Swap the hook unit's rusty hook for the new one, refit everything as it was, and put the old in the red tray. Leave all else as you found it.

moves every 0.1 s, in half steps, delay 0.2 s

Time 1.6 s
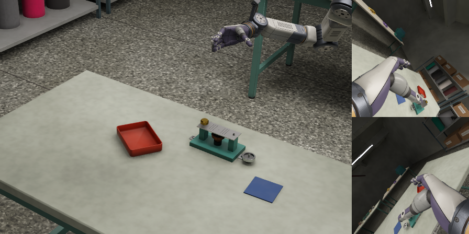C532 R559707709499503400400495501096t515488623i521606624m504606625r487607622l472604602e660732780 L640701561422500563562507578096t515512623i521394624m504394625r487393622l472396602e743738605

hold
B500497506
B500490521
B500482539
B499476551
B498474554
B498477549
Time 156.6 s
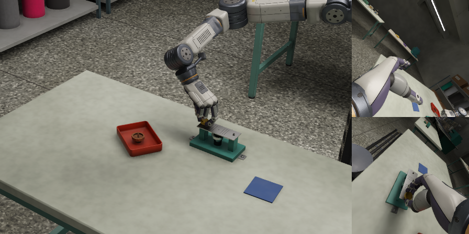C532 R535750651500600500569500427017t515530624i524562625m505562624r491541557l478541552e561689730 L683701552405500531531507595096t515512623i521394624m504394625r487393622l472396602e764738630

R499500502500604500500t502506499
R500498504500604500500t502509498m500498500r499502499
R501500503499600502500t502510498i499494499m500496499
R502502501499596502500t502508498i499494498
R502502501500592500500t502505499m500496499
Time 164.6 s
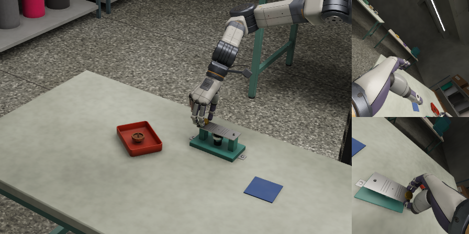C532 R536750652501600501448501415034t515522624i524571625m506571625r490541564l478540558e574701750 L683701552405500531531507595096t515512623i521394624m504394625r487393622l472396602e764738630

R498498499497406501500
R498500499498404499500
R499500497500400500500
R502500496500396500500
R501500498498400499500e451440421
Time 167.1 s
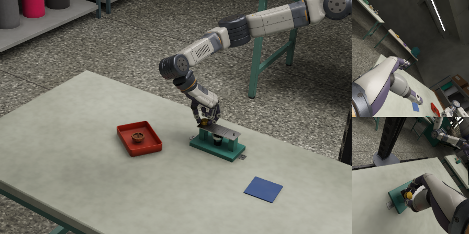C532 R535750651500600500599500487018t516530624i524562625m506563625r490541561l479540555e560696712 L683701552405500531531507595096t515512623i521394624m504394625r487393622l472396602e764738630

R499498502500550500500r500501497l500500498
R500500500500538500500t502509497l500501498
R500500500500534500500t503508498r499501498l500501498e499458532
R500500500500534500500t502506498i500499499m499496498r499501498e504480532
R503500499500534500500t502504500m499497499r499501499l500501500
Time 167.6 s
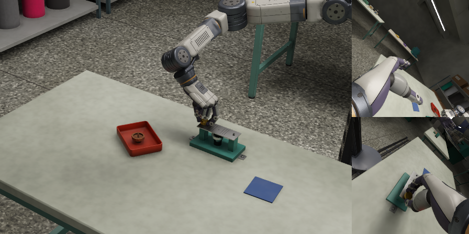C532 R535750651500600500584500446019t515530624i523563625m507564626r490541558l479540552e559685724 L683701552405500531531507595096t515512623i521394624m504394625r487393622l472396602e764738630

R503500499499546502500t501505499r500501501e523558547
R502500501499566502500t502508499m500496499
R499500502498584499500t502510498i500499500r500501500
R499500502500596500500t502511497i500498500l500500499
R501500503500604500500m500495498r500500498
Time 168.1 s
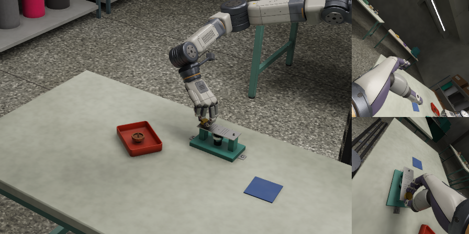C532 R535750651500600500549500413019t516529625i523563625m506563625r490543558l478541552e565695737 L683701552405500531531507595096t515512623i521394624m504394625r487393622l472396602e764738630

R502500501499606502500t501508498m500496498e547542557
R502500501499604502500t500505498m500496498r500500499e553574529
R503500499500604500500t500504499e556598502
R503502499500608500500t501507498m500493497r500500501l501500501
R501500498500608500500t502516495i499492497m500489495r500500502l501500502e521558470
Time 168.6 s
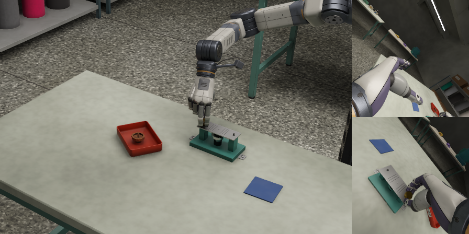C532 R535750651501600500453500412019t515530624i524564625m506565625r490543556l478541551e578711748 L683701552405500531531507595096t515512623i521394624m504394625r487393622l472396602e764738630

R501500498502608501500t504526490i498487495m499484493l501500501
R501500498502608501500t504528489i498486495m499483493r500500499
R501500498502608501500t504526490i498488496m499484494l500500499
R501498498500608500500t503521493i498491497m500488495
R500498500500602500500t504522492m499487494r500501499
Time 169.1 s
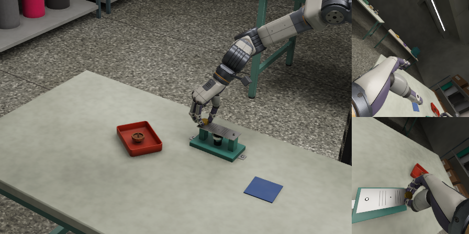C532 R535750651500600500403500477016t515531624i524562624m506563625r490543557l479541552e580722736 L683701552405500531531507595096t515512623i521394624m504394625r487393622l472396602e764738630

R502498501502566501500t506523491i498491497m499486494
R502498501502528501500t508524491i498491497m499485494
Rt510524491
Rt511523492
Rt511522492m500486494
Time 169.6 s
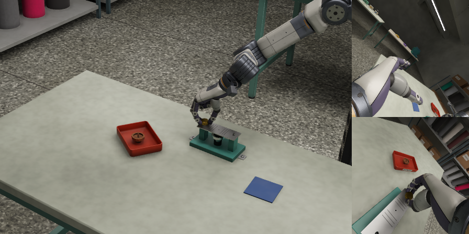C532 R535750651499600500403499525016t511532623i525561624m506564625r490543556l478541551e578726722 L683701552405500531531507595096t515512623i521394624m504394625r487393622l472396602e764738630

Rt505511497i498496499m500493497
Rt499500500i499500500m499500500
Rt499498500i500502500m499502500
R501498503t500496500i500504500m499503500
Rt502489500i500511500m500509500r500499502l500499502
Rt504489500i500514500m500509499r500498505l500499504
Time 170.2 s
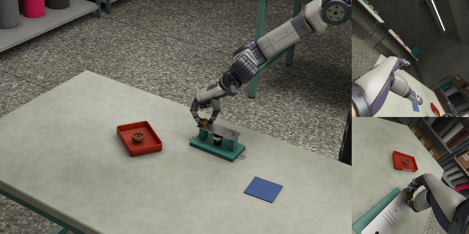C532 R535750651499600500403500525021t510529624i525563624m506567626r490543556l478541551e578726722 L683701552405500531531507595096t515512623i521394624m504394625r487393622l472396602e764738630

Rt503492500i499512500m501506499r500499504l500499503
Ri499504501m501502500r500497504l501499505
Rt501500501i499499501r500498504l501499504
Rl501499504
R500492500m500499500l500500502
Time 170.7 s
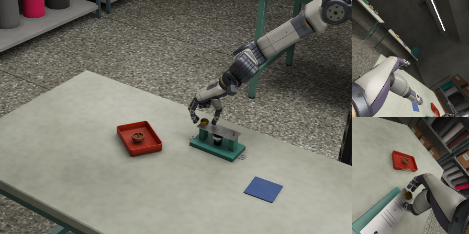C532 R535750651500600500403500525041t514519624i524575626m507575625r490540563l479539558e578726722 L683701552405500531531507595096t515512623i521394624m504394625r487393622l472396602e764738630

R499478502t501500500r500500502
R500464504496502505500l500500501
R501456507488506517500e499492517
R498454519483508525500r500501501
R497454533480510531500
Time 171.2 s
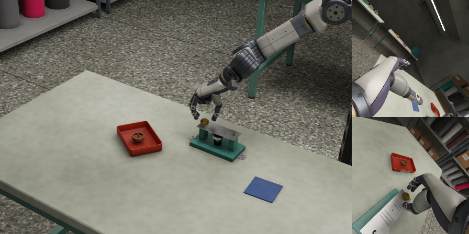C532 R535744652495600496404496527040t515519625i524574626m507574625r490540565l479539560e578725723 L683701552405500531531507595096t515512623i521394624m504394625r487393622l472396602e764738630

R493456547480510533500
R488454558480510533500
R485456565480510533500
R484460567480510531500
R484464567480510531500e556512567
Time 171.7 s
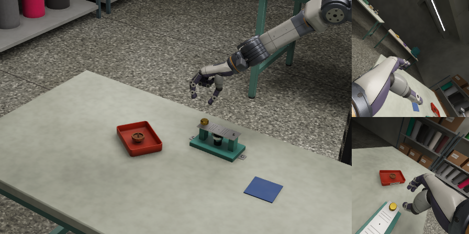C532 R532732663467592480410476537040t515519625i524574626m507574625r490540566l479539560e585727738 L683701552405500531531507595096t515512623i521394624m504394625r487393622l472396602e764738630

R484464569480510531500e561510565
R484470567480510533500e570514560
R489484556480510533500e574518547
R492498538481508529500
R496508520485506524500
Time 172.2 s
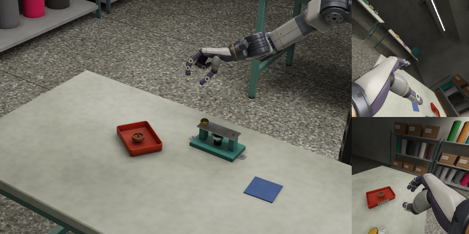C532 R527723679442575469423461550040t515519625i524574626m507574625r490540566l479539560e602731753 L683701552405500531531507595096t515512623i521394624m504394625r487393622l472396602e764738630

R499510506488506517500
hold
hold
hold
hold
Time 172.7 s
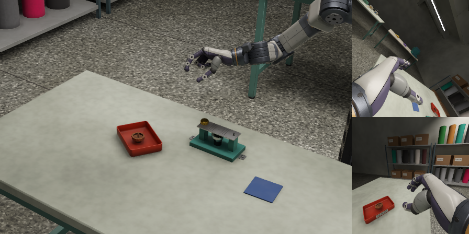C532 R526724682432564465430456557040t515519625i524574626m507574625r490540566l479539560e610734755 L683701552405500531531507595096t515512623i521394624m504394625r487393622l472396602e764738630

hold
hold
hold
hold
hold
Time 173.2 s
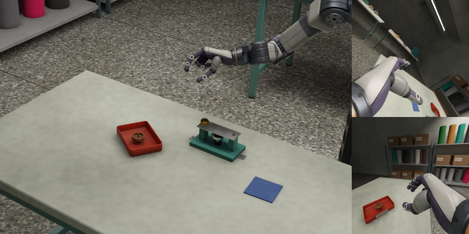C532 R526724682432565465430457557040t515519625i524574626m507574625r490540566l479539560e610734755 L683701552405500531531507595096t515512623i521394624m504394625r487393622l472396602e764738630

hold
hold
hold
hold
hold
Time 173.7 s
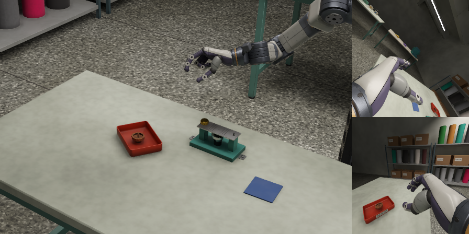C532 R526724682432565465430457557040t515519625i524574626m507574625r490540566l479539560e610734755 L683701552405500531531507595096t515512623i521394624m504394625r487393622l472396602e764738630

done
